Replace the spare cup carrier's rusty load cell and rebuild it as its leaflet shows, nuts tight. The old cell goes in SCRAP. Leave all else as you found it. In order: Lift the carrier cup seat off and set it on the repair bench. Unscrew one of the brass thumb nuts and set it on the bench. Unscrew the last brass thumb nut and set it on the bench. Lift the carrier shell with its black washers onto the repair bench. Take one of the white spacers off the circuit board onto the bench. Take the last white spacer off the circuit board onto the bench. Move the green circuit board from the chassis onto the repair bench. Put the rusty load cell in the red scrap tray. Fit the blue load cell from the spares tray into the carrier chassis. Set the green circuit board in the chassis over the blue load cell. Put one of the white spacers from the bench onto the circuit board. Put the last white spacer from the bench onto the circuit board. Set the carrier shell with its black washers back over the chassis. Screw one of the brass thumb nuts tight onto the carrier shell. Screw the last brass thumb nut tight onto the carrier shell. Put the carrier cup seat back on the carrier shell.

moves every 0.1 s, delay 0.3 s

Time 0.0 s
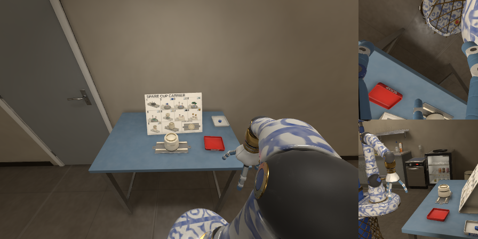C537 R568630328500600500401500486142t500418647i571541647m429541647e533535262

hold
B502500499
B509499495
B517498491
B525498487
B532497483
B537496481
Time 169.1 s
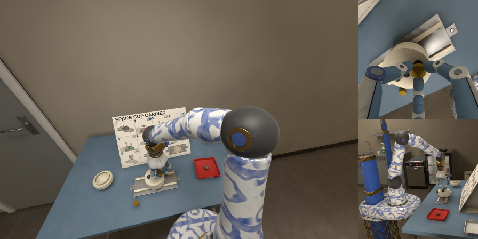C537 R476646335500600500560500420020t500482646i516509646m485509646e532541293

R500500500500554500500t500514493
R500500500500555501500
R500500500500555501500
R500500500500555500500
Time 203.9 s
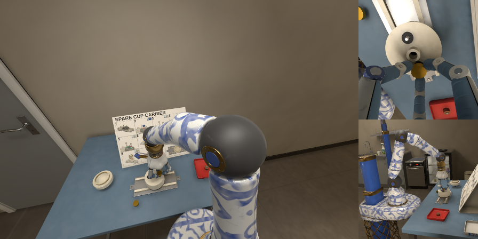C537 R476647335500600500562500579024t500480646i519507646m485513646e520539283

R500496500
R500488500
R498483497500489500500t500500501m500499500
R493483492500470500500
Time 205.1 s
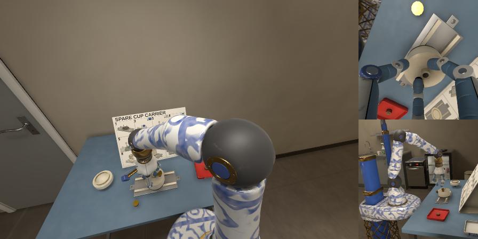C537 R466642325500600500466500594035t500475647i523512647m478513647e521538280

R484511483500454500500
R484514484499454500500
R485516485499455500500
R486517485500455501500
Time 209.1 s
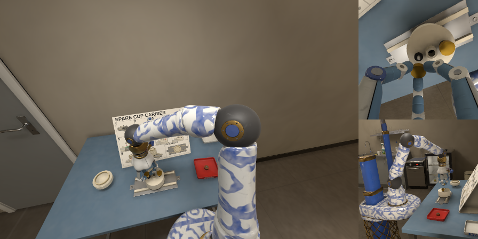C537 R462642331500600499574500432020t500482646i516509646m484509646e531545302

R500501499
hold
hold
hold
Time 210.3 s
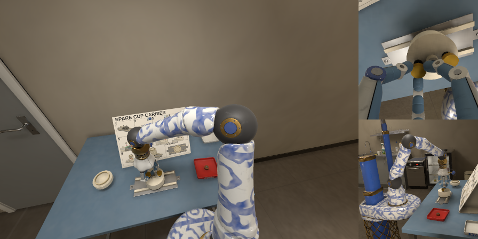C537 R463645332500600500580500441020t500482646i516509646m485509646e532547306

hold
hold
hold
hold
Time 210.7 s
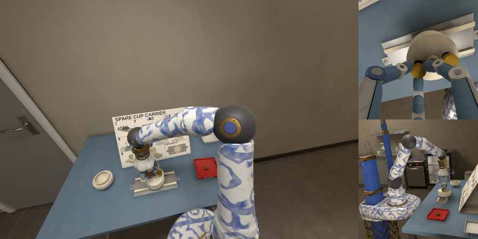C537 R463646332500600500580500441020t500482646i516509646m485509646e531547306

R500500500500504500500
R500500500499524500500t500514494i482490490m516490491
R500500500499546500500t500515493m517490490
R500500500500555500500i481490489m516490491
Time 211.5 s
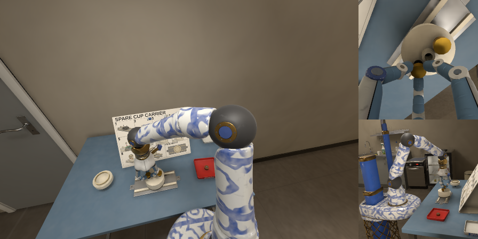C537 R462646332500600500524500403020t500482646i516508646m485509646e528545301

R500500500499557500500
R500500499499557500500
R500500499500557500500
R500500500500557500500
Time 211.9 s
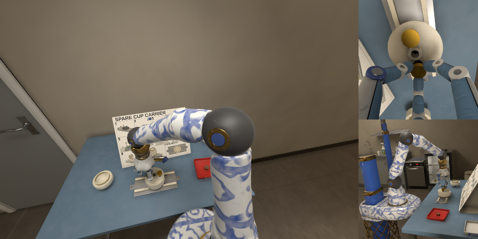C537 R462646332500600500440500420020t500482646i516508646m485509646e523542296

R500500500499557500500
R500500499499557500500
R500500499500556500500
R500500500500556500500
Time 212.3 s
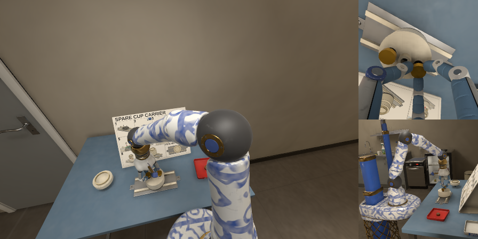C537 R463646332500600500400500496020t500482646i516508646m485509646e520541292

R500500500500557500500
R500500500500557500500
R500500500500557500500
R500500500500557500500i480491489m517489490
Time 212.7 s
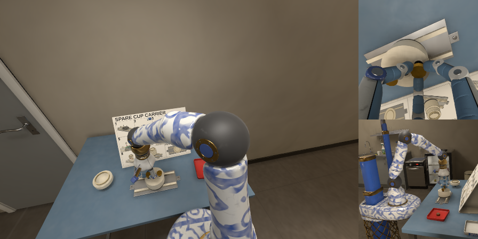C537 R463646332500600500433500574020t500483646i516508646m485509646e518541289

R500500500500556500500
R500500500500557500500
R500500500500557500500
R500500500500557500500
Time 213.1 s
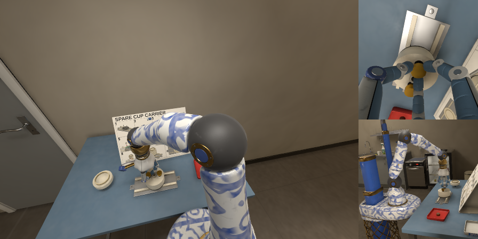C537 R463646332500600500514500599020t500483646i516509646m485509646e516541287

R500500500500557500500
R500500500501557500500
R500500500500557500500t500511495i485492492m513492493
R500500500500557500500t500504499i495497498m505497498
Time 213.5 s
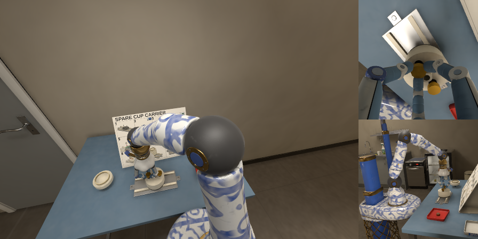C537 R463646332500600499586500551020t500483646i516509646m485509646e514540286

R500499500500554500500t500499500i501500500m499500500
R500499500500533500500t500499500i501501500m499500500
Rt500498500i501501500m498501500
Rt500498500i501501500m498501500
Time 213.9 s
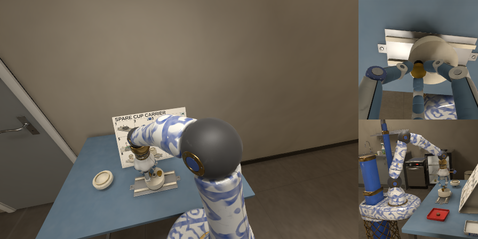C537 R462646332500600500595500467021t500482646i517509646m484509646e513540284

R501500500500500500500t500495500i503503500m496502500
hold
Ri503502500m497502500
R500500499500491500500
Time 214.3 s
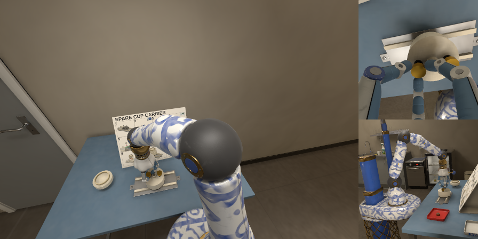C537 R462645332500600500587500450026t500479646i519510647m482511646e512540283

R500500499500470500500t500499500
R500499500500453500500
R500500501500447500500
R500500501501446500500
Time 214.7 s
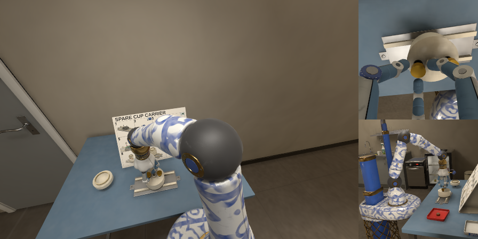C537 R463646332500600500592500461034t500475646i522512647m479513646e513540283

R500500500501446500500
R500500499500446500500
R500500500500447500500
R500499501500446500500
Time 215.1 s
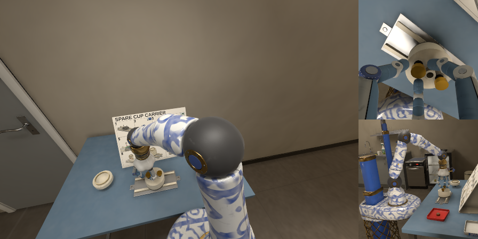C537 R462646332500600500592500540035t500475646i522513647m479513646e514540284

R501499500500446500500
R501500500500446500500
R500500500500446500500e506501507
R500500500500446500500
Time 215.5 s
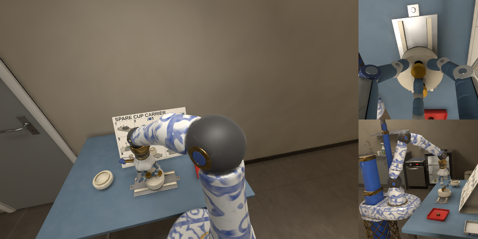C537 R462645332500600500532500595035t500475646i522513647m479513646e515540286

R500500500500446500500
R500500500500447499500
R500500500500447499500
R500500500500446500500
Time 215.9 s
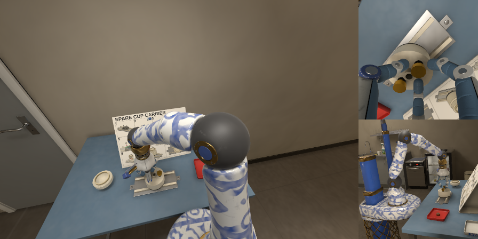C537 R463645332500600500451500587035t500475646i522513647m479513646e517541288

R500500500500446500500
R500500500500446500500
R500500500500446500500
R500500500500447500500
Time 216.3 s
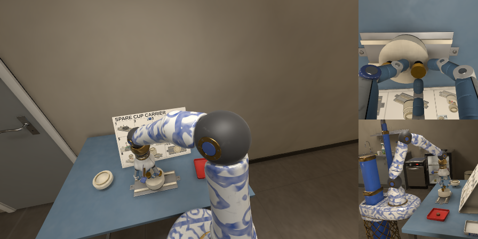C537 R463646332500600500403500523035t500475646i522513647m479513646e519541290

R500500500500447500500
R500500500500446500500
R500499500500446500500e509503511
R500499500500446500500
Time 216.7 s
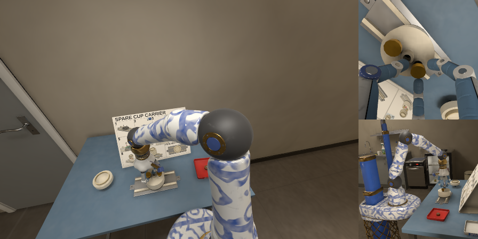C537 R463646332500600500417500444035t500475646i522513647m479513646e521542293

R501500500500447500500
R500500499500447500500t500504500i496498500m503498500
R500500500500446500500t500510500i491495500m508495500
R500500500500455500500t500502499i497498499m502499499
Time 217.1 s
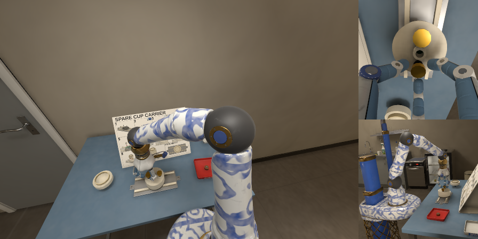C537 R463646332500600499486499401035t500475646i522513647m479513646e525543297

R500500500500477500500t500506497i491495496m508495496
Rt500510495i487492492m513492493
Rt500514494i482490490m517490491
hold
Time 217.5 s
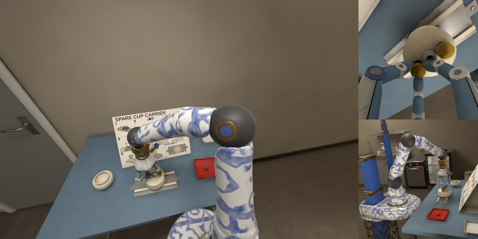C537 R463646332500600499551499414024t500480647i517510647m483510646e528545302

R500499500500508500500t500508497i489493495m510494496
R500499500500530500500i490493495
R500499500500547500500m510494495
R500500500500553500500t500510496i487493493m512493494
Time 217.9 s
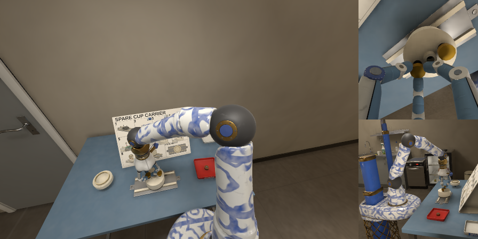C537 R463646332500600499554499416020t500481645i515509645m485509645e529546303

R500500500500554500500t500512494i485492491m513491492
R501500500500554500500t500513494i483491490m515490491
R501500500500554500500
R500499500500554500500i484491491
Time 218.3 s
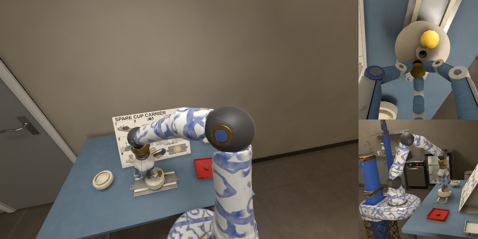C537 R463646332500600499487499401020t500481646i516509646m485509645e525543298

R500499500500554500500
R501499500500554500500
R501499500500554500500
R501499500499553500500
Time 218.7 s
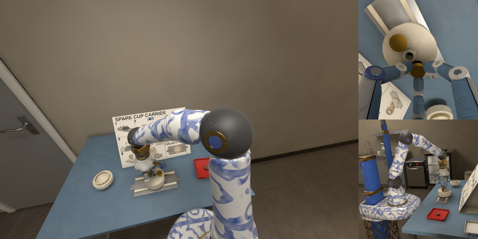C537 R463646332500600500418499443020t500482645i515509645m485509645e522542294

R501499500499554500500
R500499500500554500500
R500499499500554500500
R501499499500553500500
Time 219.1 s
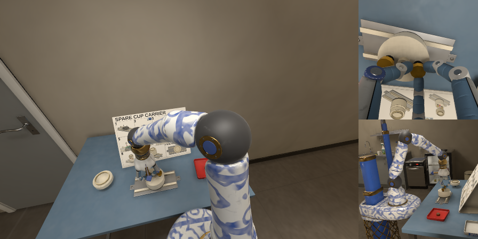C537 R463646332500600499402500522020t500482645i515509646m485510645e520541291

R500500499500554500500
R500499499500554500500
R500499499500554500500
R500500499500553500500m514489491
